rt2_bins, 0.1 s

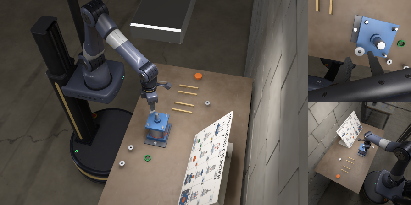R 442 -192 190, 1 0 -100, 50 -87 1, 36. Base. Camera 755 -1036 1345, -21 58 -78, 96 27 -5

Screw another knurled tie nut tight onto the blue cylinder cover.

0 127 124 130 128 128 132 139 128 128 128
